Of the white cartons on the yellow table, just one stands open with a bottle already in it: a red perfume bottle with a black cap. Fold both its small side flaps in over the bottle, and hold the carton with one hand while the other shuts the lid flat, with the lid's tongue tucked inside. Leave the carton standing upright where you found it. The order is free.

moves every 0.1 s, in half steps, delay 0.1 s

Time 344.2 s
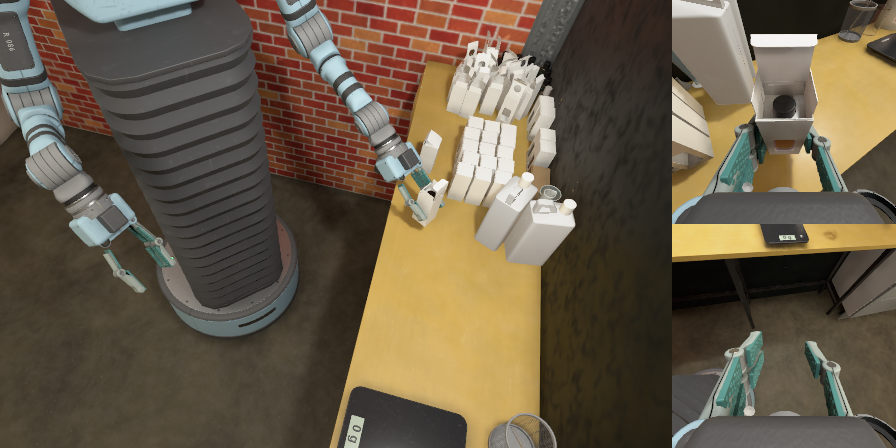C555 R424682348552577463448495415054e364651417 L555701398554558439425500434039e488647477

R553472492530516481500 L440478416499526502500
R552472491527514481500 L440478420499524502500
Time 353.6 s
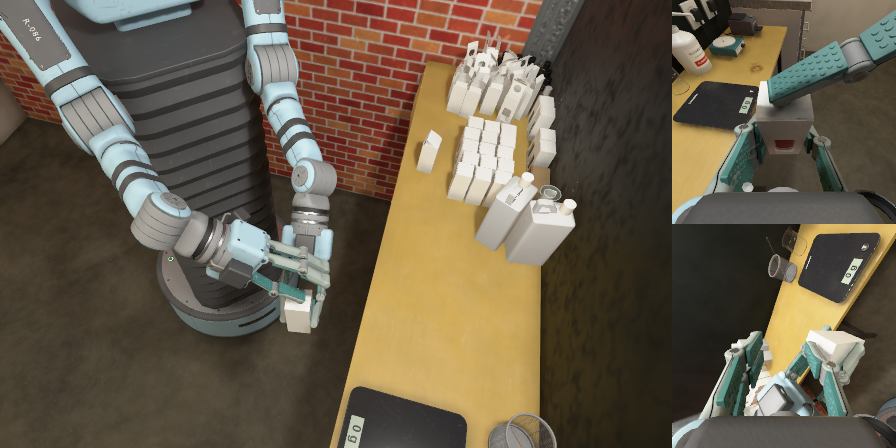C555 R493656330581557491442579481054e411627384 L490681328491557418401500511039e474634430

R469478509
R458482512
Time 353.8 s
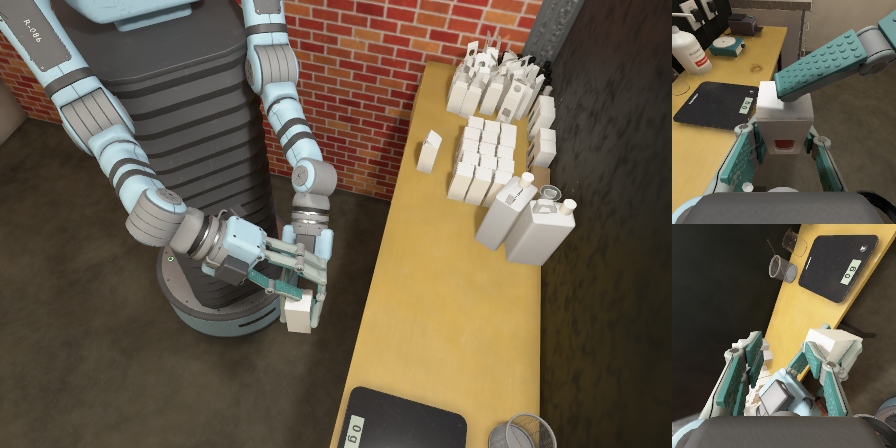C555 R491654330581557491442579481054e409629385 L490681328491557418401500511039e474634430

R465490512
R482496508
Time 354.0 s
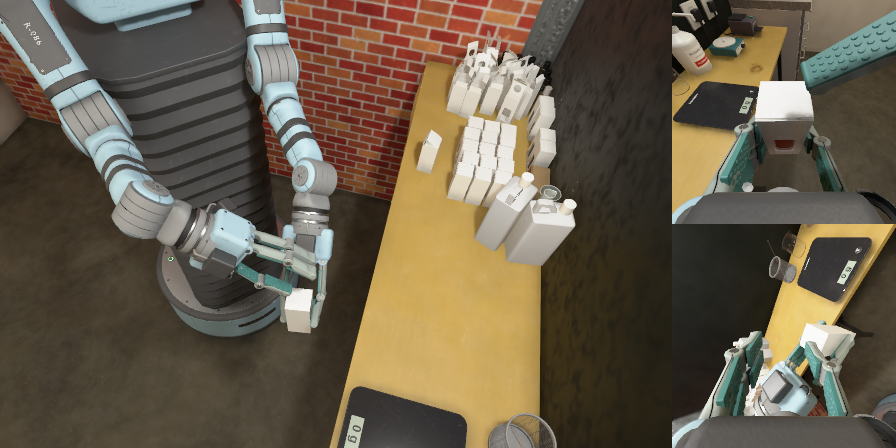C555 R486652332581557490442579481054e406632386 L490681328491557418401500511039e474634430

hold
hold
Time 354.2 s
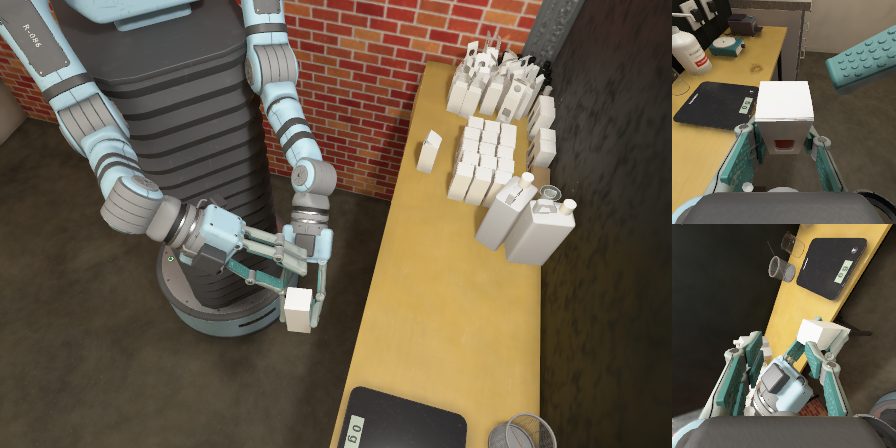C555 R485652332581557491442579481054e406633387 L490681328491557418401500511039e474634430

R500500500
hold
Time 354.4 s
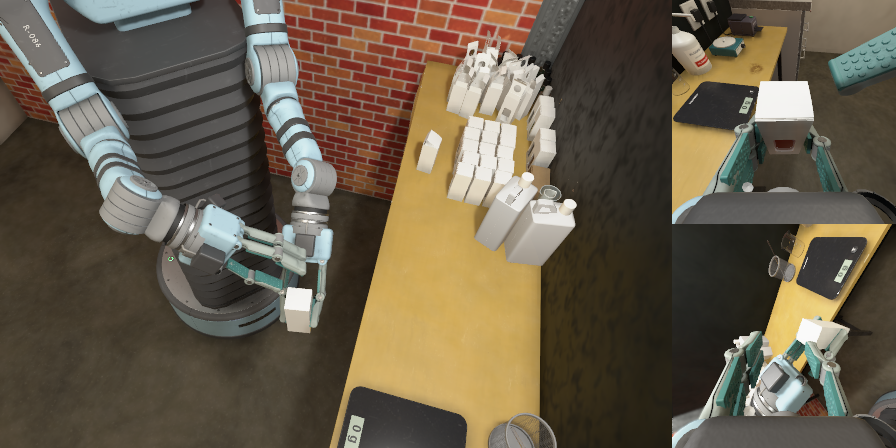C555 R485652332581557491442579481054e406632387 L490681328491557419401500511039e474634430

hold
hold
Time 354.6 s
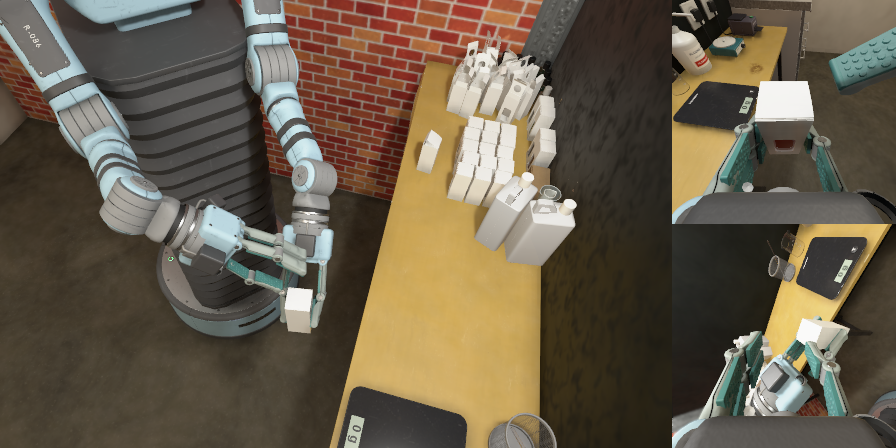C555 R485652332581557491442579481054e406633387 L490681328491557419401500511039e474634430

R475492504500500500508 L519506516500494500500
R450486505500500500518 L540512535500486500500
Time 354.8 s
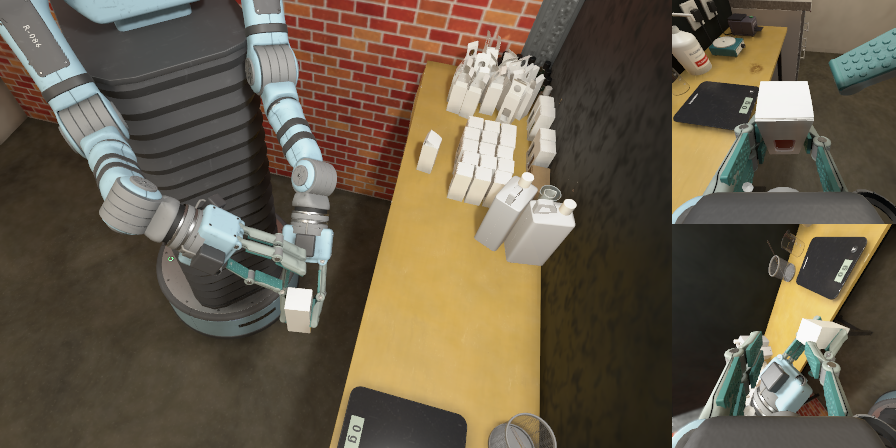C555 R484652332581557491442579481054e404634387 L491681328492557418401500510039e474635431

R439482508 L559516553500480500500
R434482510500498500513 L572520563500474500500
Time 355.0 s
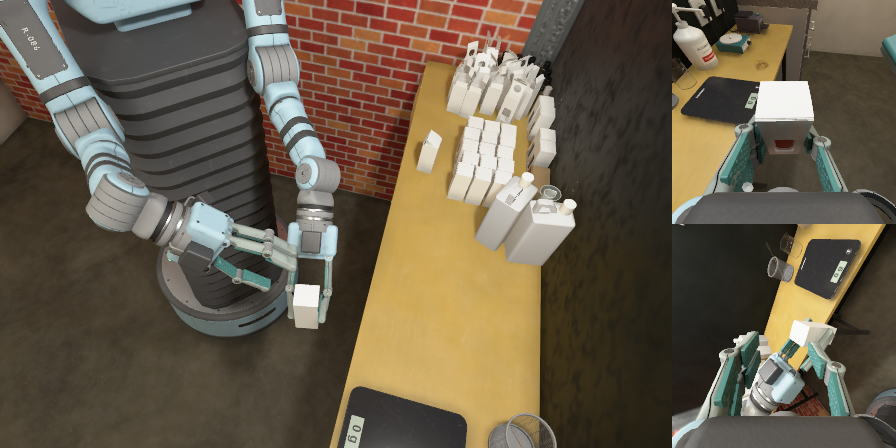C555 R476650333581557491442579481072e400636388 L498684335498558418400500502039e475639436

R430482508 L578522569498472499500
R433482507500500500510 L578524572500472500500
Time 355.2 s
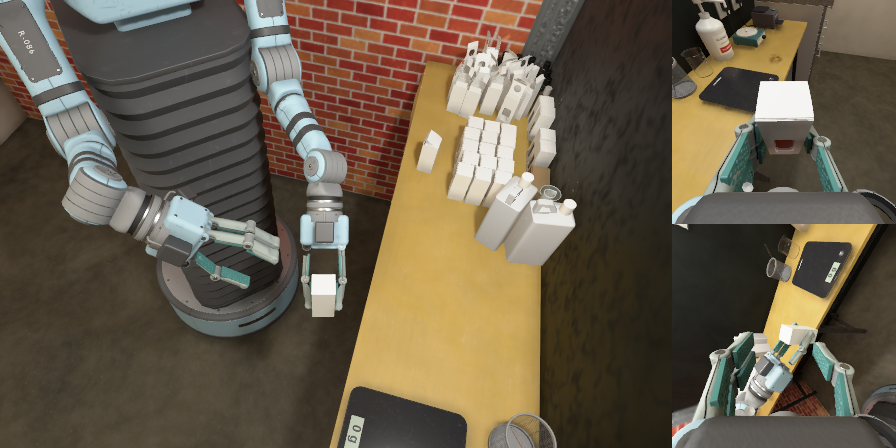C555 R470648334581557491442579480082e394638387 L505685340505558418400500494039e476642442

R438484507 L576524573500472500500
R448486506 L575524574500472500500
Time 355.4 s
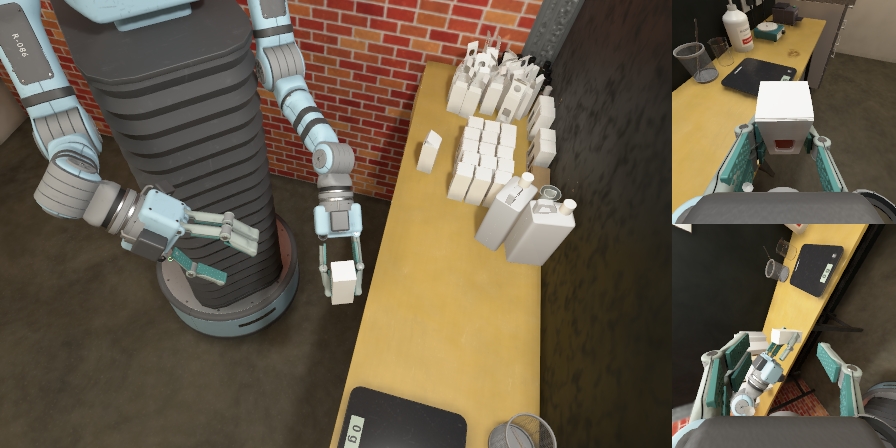C555 R463646335581557490442579481089e388640387 L513688348512558419401499484039e478645448

R467492504 L575522577499472497500
L574522579499472497500
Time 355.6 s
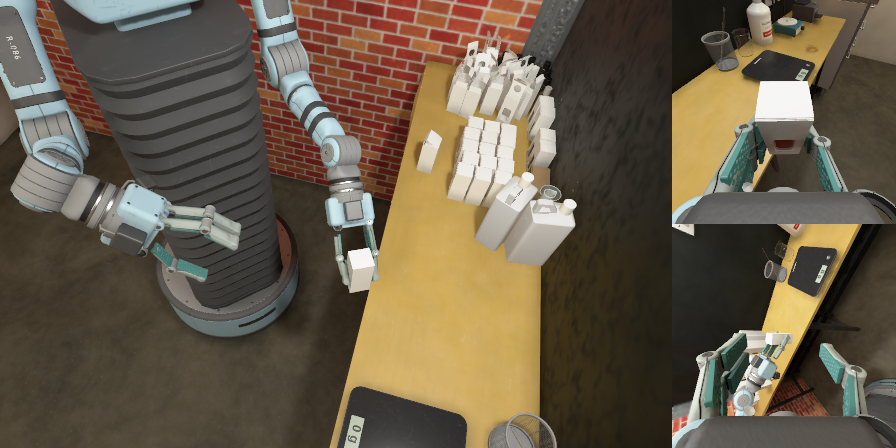C555 R457645335581557490442579481090e384641386 L523691358523557421404500472039e480647455

L573522580500472500500
L573524580500472500500
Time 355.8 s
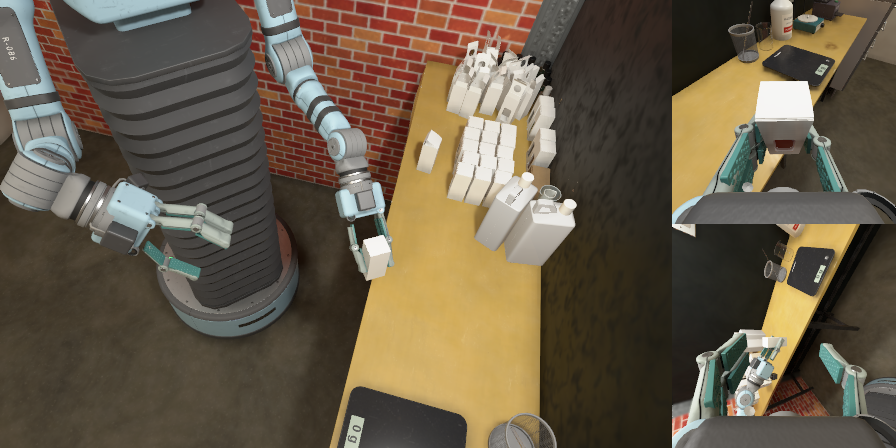C555 R457645335581557490442579481090e384641386 L531694367530557424407499463039e482648461

L572522582501472498500
L568522585501472498500
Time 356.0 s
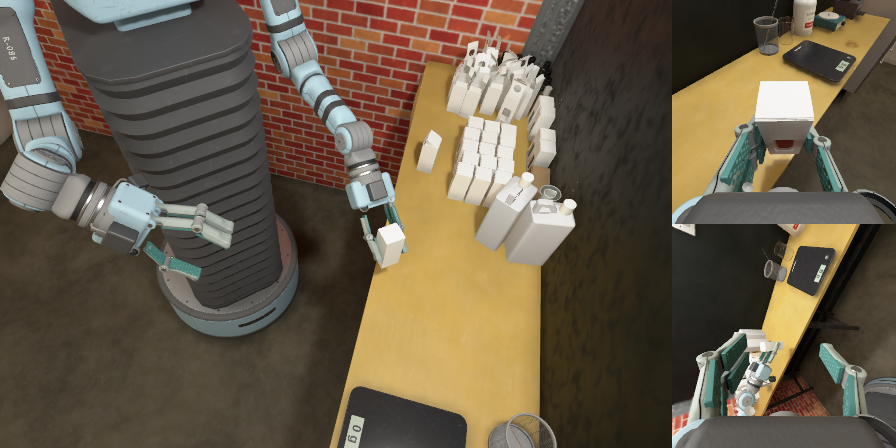C555 R458645335581557491442579481090e384641386 L538696376538557427411499454039e484648466

L564522584500472500500
L562522583500474500500
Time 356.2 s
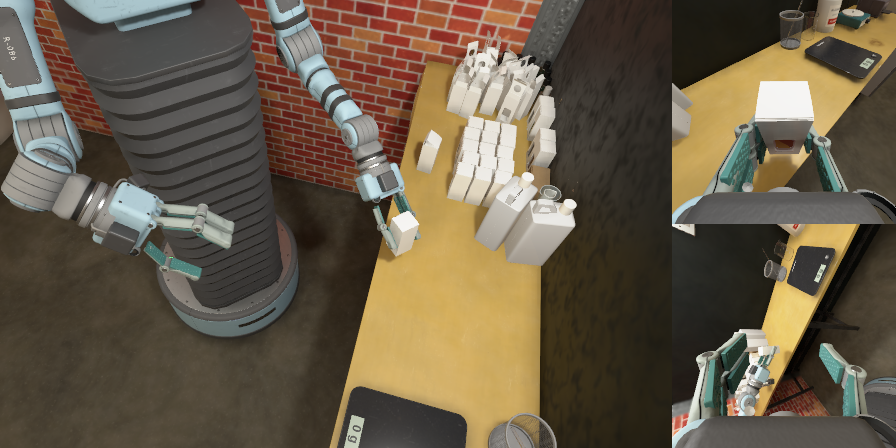C555 R458645335581557491442579481090e384641386 L544698383543557430415499447039e487648472

L563522586501474498500
L564524589501474498500
